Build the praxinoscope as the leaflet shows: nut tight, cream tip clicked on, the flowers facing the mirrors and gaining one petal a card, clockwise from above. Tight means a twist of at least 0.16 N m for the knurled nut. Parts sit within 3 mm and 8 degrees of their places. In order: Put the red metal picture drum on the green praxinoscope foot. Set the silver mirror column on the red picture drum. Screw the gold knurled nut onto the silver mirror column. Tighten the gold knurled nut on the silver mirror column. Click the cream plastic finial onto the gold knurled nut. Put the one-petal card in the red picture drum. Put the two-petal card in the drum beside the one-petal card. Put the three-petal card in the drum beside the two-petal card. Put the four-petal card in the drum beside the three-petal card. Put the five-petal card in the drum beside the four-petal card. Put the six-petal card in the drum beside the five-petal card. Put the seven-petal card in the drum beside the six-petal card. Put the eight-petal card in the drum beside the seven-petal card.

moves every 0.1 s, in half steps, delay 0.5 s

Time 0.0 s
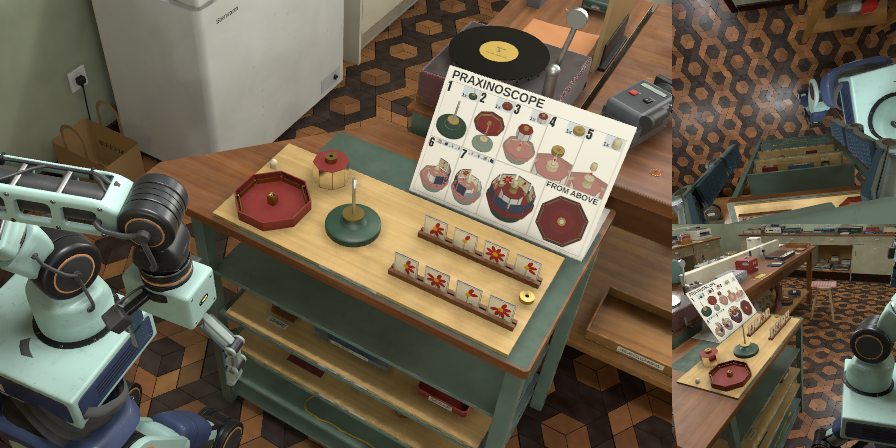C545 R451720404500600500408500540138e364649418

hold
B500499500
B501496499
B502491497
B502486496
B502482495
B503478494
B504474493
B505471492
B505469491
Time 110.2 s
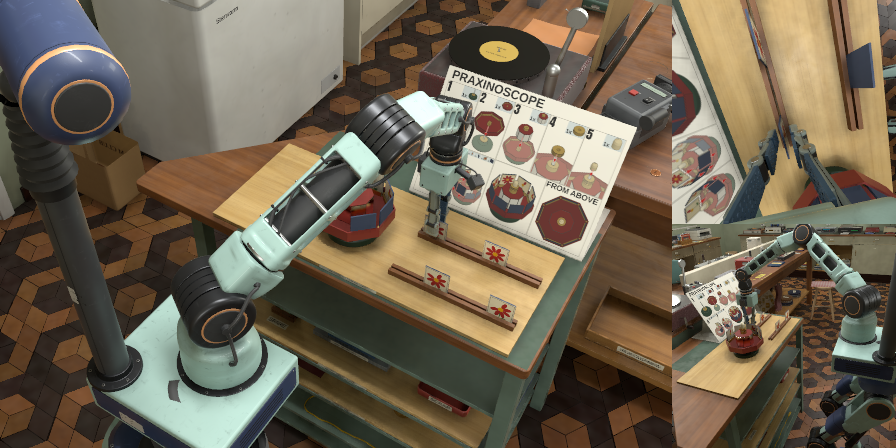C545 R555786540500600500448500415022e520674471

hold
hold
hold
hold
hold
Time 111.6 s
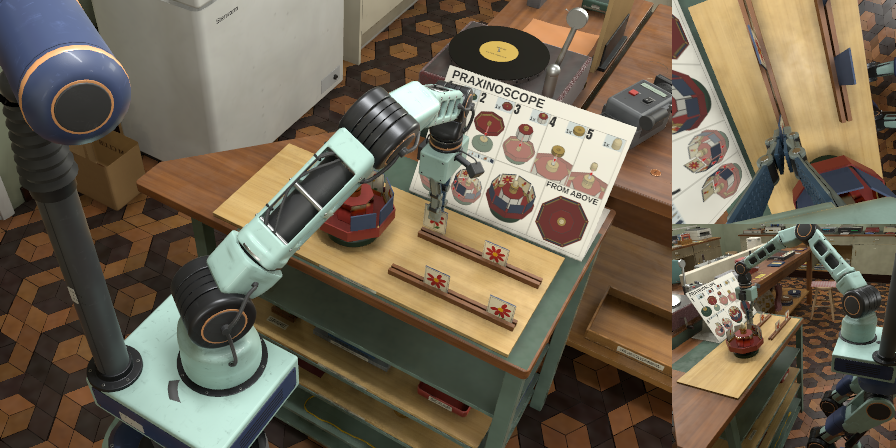C545 R553775540501600500442500418001e516669469

R455478494499576502500
R457484494499574502500
R456486495500574500500
R455488494500576500500
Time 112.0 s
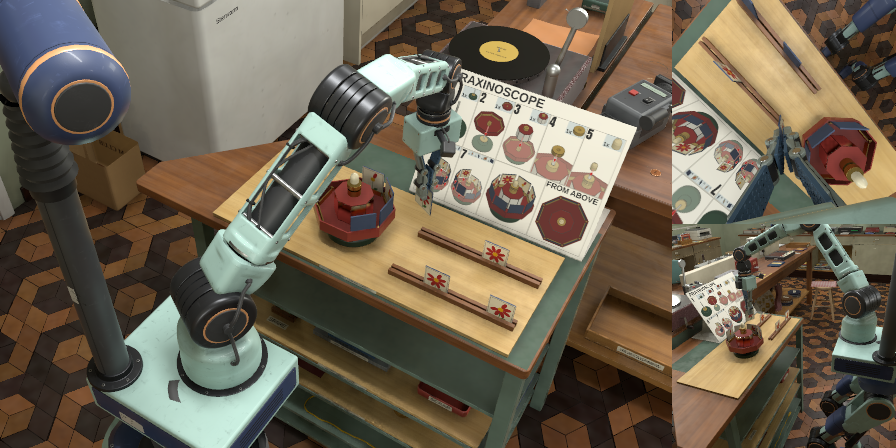C545 R545760539500600500411501454001e505658467

R456490495500574500500
R456494495499574502500
R455496494499576502500
R455498494499576502500
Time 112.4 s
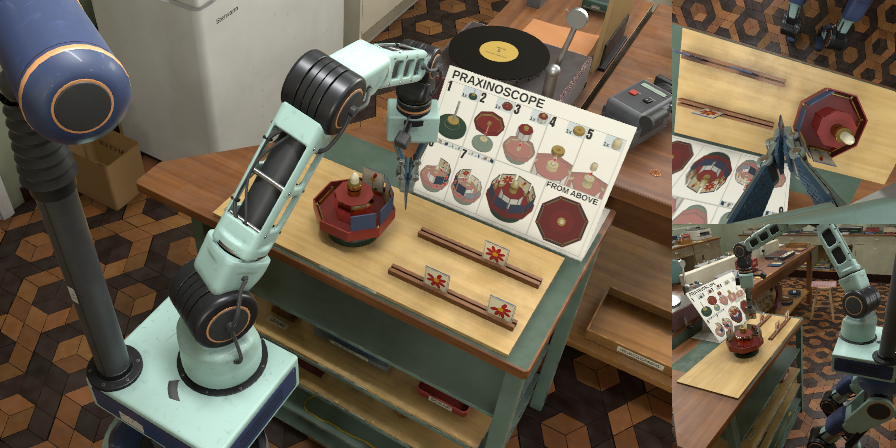C545 R536755537500600500400500509001e497652466

R455500494500574500500
R456504495500574500500
R457504494500576500500
R456506493500574500500
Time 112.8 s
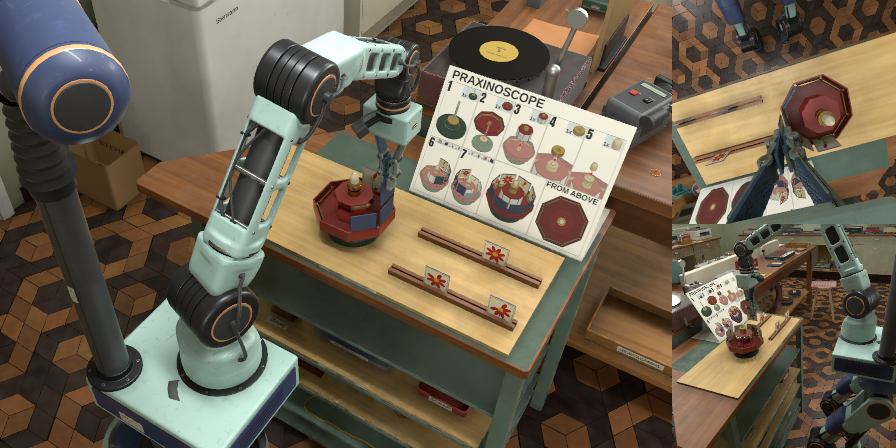C545 R526753536500600500420500561001e488647465

R455508494500574500500
R455510494499576502500
R458514496499572502500
R465530496500558500500
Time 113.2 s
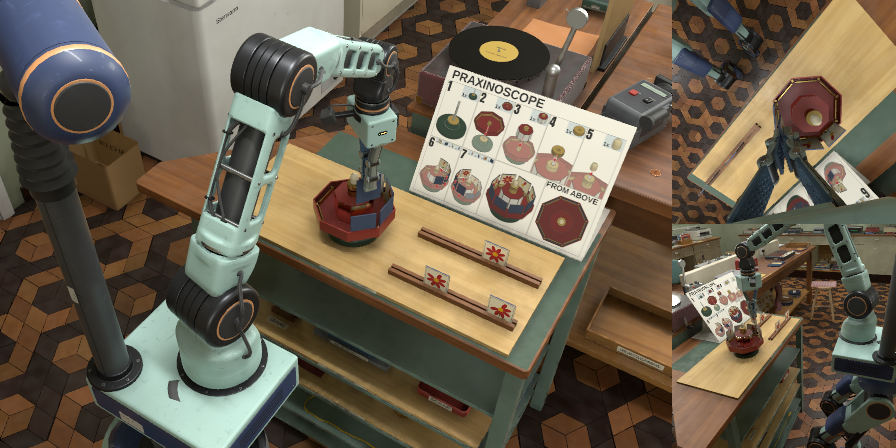C545 R516753535500600500465500594001e480645464

R476544498500544500500
R488548497502524501500
R497546498
R500528500e513508510
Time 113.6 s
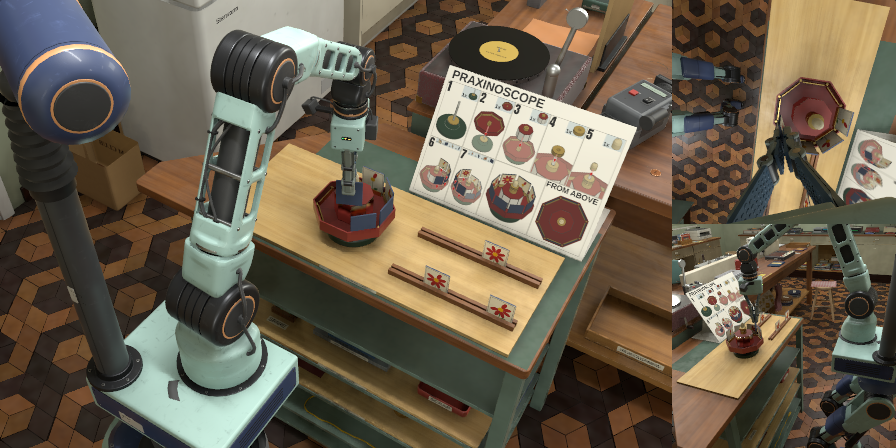C545 R508754534500600500514500599001e474643463

R499512502500500500500e510504503
R500502500
hold
hold
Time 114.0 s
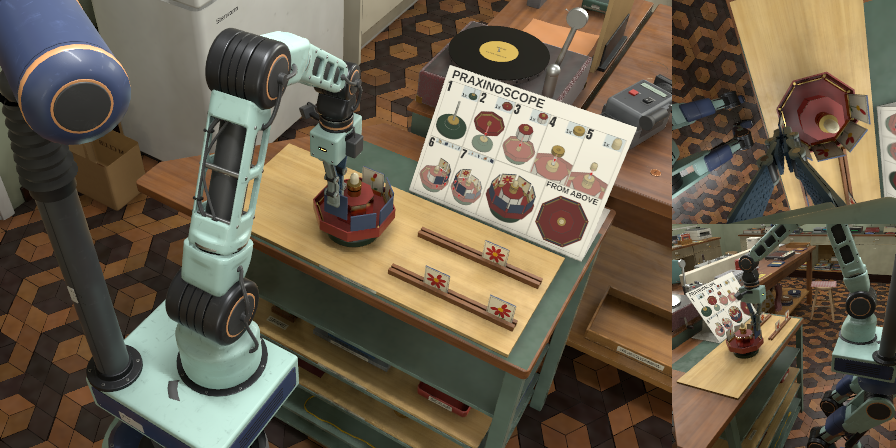C545 R501762533500600500551500586001e473643466

R501510498501500498500
R499518497
R498518496
R498512496
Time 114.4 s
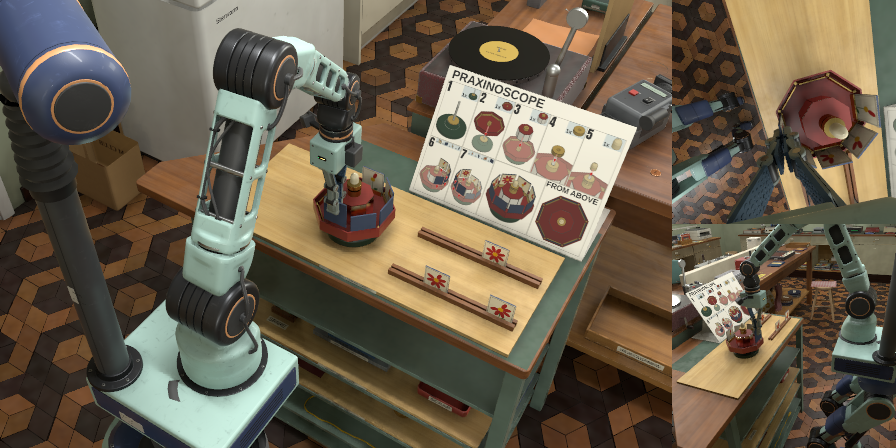C545 R501767533499600500552500585001e475644467

R499512497
R500514500
R500514500
R500512500
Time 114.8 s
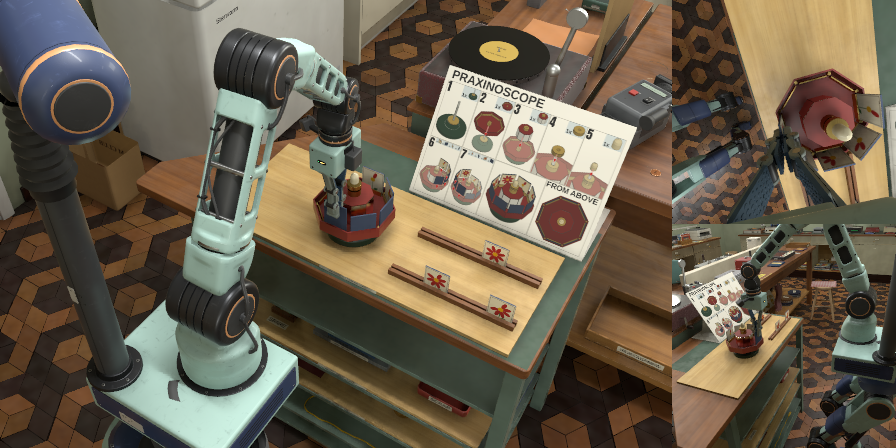C545 R501769532500600500552500585001e475645468

R500508500
hold
R500502500
hold
